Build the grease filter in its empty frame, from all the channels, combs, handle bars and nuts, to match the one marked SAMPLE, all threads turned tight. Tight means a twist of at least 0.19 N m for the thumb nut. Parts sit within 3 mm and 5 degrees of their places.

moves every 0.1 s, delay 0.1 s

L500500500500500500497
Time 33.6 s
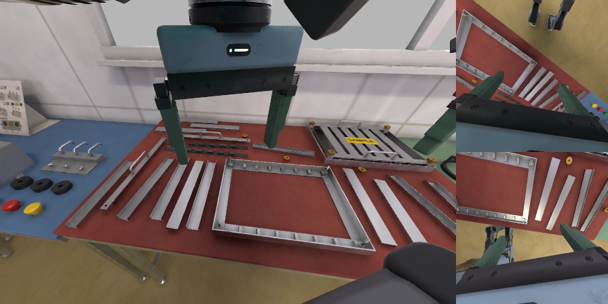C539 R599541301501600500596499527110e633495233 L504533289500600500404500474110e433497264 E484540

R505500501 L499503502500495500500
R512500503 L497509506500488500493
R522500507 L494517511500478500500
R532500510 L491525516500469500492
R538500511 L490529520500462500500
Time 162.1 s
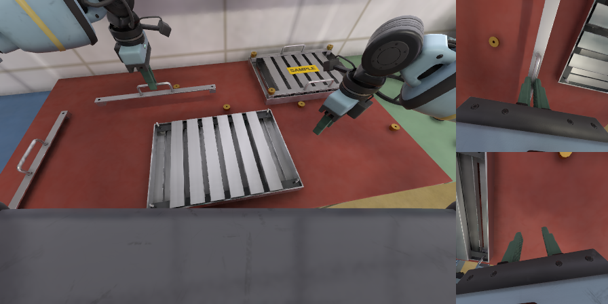C560 R573588320501600500581499558040e631544270 L448579354499600500517501401007e400526291 E500560

L550499480
L550499480
L550499481e524495509
L550499481e527494509
L548499481e528496508
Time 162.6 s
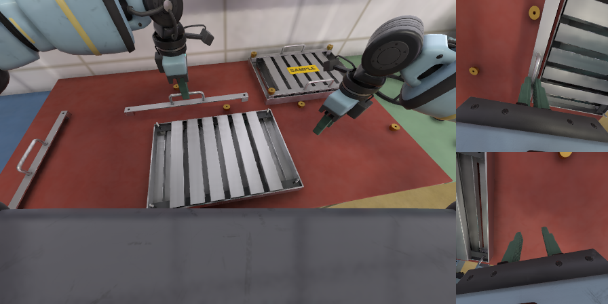C560 R573588319501600500581499558040e631544270 L477579342499600500517501401007e414524297 E500560

L545500483e528498508
L534502487e522500505
L521503492e513502503
L509501497e506499501
L503500499
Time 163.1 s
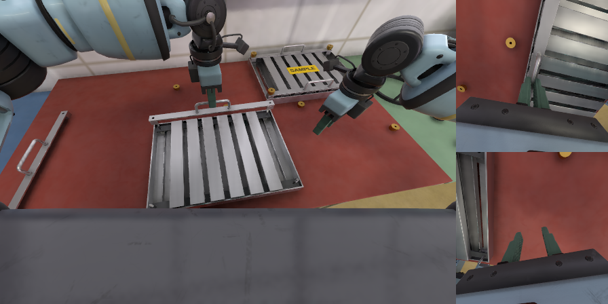C560 R573588319501600500581499558040e631544270 L493581336499600500516500401007e424524299 E500560

hold
hold
hold
L499498501501500500500
L498498501502500501500
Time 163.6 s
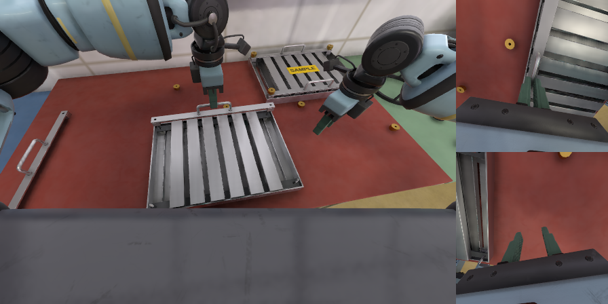C560 R573588320501600500581499558040e631544270 L493581336499600500516501401007e425524299 E500560

L498500500
L499504500
L500505500
L500504500
L501502499
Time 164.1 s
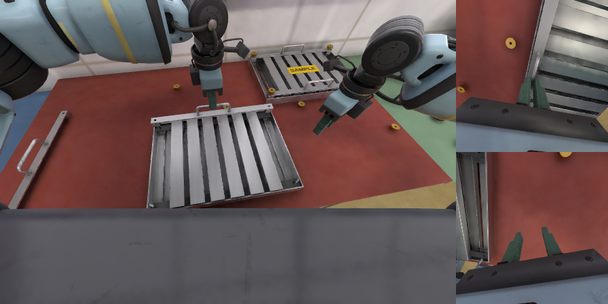C560 R573588319501600500581499558040e631544270 L492582336499600502516502401007e424524299 E500560

hold
L500499500
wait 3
L500502500
L500505499499500500500
L500508499
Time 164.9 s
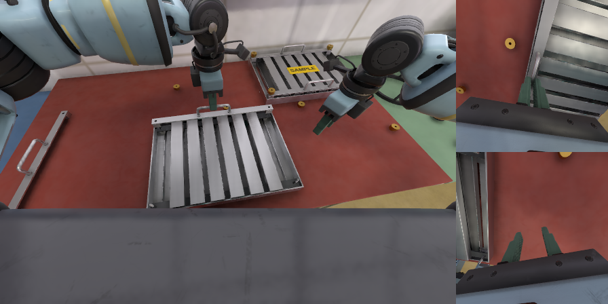C560 R573588320501600500581499558040e631544270 L493584336499600502516502401007e424525300 E500560

L500507500499500499500
L500506500
L500504500
L499502500
L498500501
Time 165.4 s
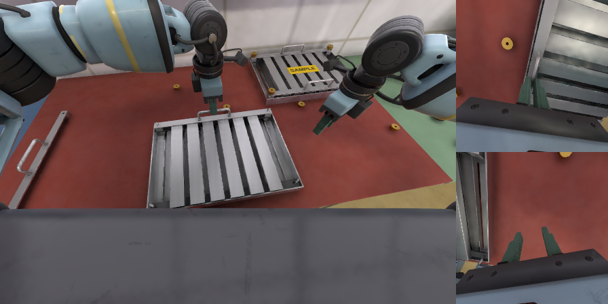C560 R573588320501600500581499558040e631544270 L492588336499600501516501401007e424528300 E500560

hold
hold
L500500501
L501500501
L503500501
hold
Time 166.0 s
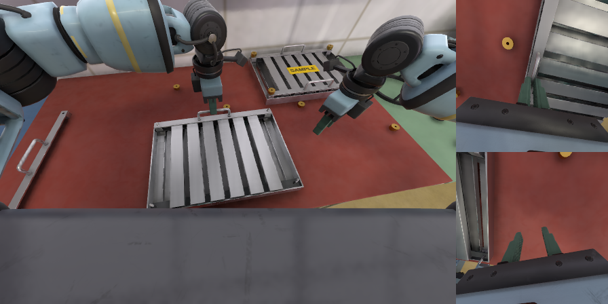C560 R573588320501600500581499558040e631544270 L492588336499600501516501401007e424528300 E500560

L503500499
L502500498
L501500498
L500500498
L499500498
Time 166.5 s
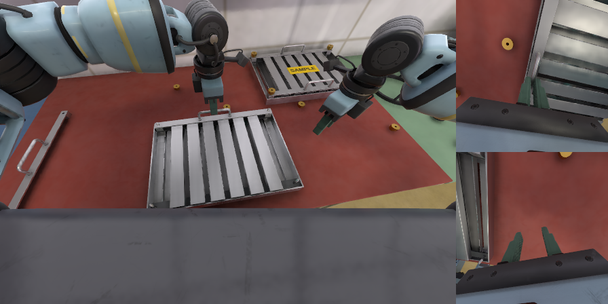C560 R573588320501600500581499558040e631544270 L493588336499600501516501401007e425528300 E500560

L498500498
L498500500
hold
L500500501
L502500501
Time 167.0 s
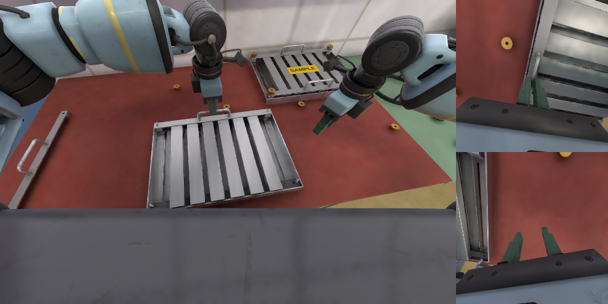C560 R573588320501600500581499558040e631544270 L492588336500600501516501401007e424528300 E500560

hold
hold
hold
L500502500500500500516
hold
hold
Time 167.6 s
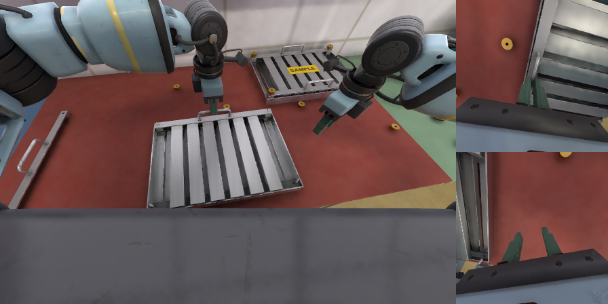C560 R573588320501600500581499558040e631544270 L493588336499600501516501401011e424528300 E500560

hold
R501500500 L500498500
R505500501500497500500 L500490500
R511501502500492500500 L498481500
R519501503500488500500 L488474497500496500500
